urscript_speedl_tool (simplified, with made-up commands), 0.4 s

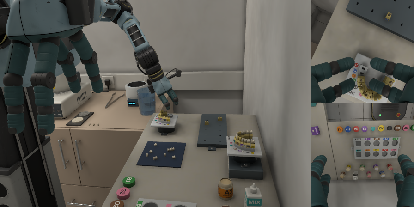R -128 114 333, 0 100 0, 23 0 97, 112, tips 19 -66 131, 19 66 131, -19 66 131, -19 -66 131. L 36 408 1009, 37 93 5, 20 -3 -98, 20, tips 19 18 109, 19 -18 109, -19 -18 109, -19 18 109. Base. Camera 489, -3 36 93, 100 8 0

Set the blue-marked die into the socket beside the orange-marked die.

right: speedl(in_tool([0.000, 0.000, 0.000, 0.00, 0.00, 0.00]), a=5)
right: rq_move(0)
right: set_thumb([0.000, 0.000, 0.000])
right: set_index([0.000, 0.000, 0.000])
right: set_middle([0.000, 0.000, 0.000])
right: set_ring([0.000, 0.000, 0.000])
left: speedl(in_tool([0.073, 0.024, 0.025, 0.28, 0.01, -0.62]), a=5)
left: rq_move(209)
left: set_thumb([0.000, 0.000, 0.000])
left: set_index([0.000, 0.000, 0.000])
left: set_middle([0.000, 0.000, 0.000])
left: set_ring([0.000, 0.000, 0.000])
set_base([0.000, 0.000, 0.000])
